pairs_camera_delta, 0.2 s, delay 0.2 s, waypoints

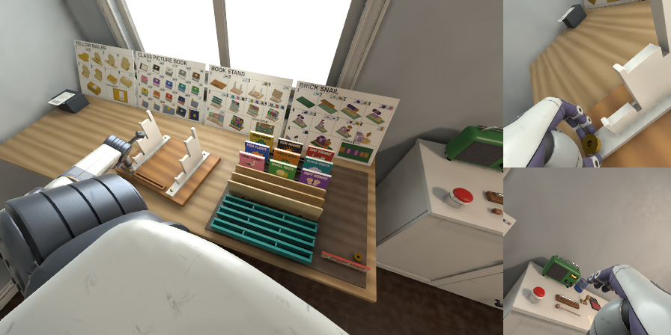R 594 191 324, 32 18 93, 50 -86 0, 96, tips 15 -12 123, 21 106 124, 4 106 125, -13 107 122, -28 104 102. L -535 1 884, 0 61 79, 85 41 -32, 27, tips 15 -25 124, 24 -67 125, 6 -68 125, -9 -40 60, -22 -40 56. Base. Head 37 52. Camera 750, 0 -61 -79

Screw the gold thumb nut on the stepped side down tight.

R: position x=+0 y=+0 z=+1 rotation rx=+0.4 ry=+0.6 rz=-0.5 thumb thumb_x=+0 thumb_y=+0 thumb_z=+0 index index_x=+0 index_y=+0 index_z=+0 middle middle_x=+0 middle_y=+0 middle_z=+0 ring ring_x=+0 ring_y=+0 ring_z=+0 little little_x=+0 little_y=+0 little_z=+0 | L: position x=+1 y=-1 z=+1 rotation rx=-0.2 ry=-30.1 rz=-38.8 grip=-1 thumb thumb_x=+1 thumb_y=-1 thumb_z=+0 middle middle_x=+0 middle_y=+0 middle_z=+0 ring ring_x=+0 ring_y=+0 ring_z=+4 little little_x=+0 little_y=+0 little_z=+2 | base forward=+0 left=+0 turn_left=+0.0 | head pan=-0.5 tilt=-0.1
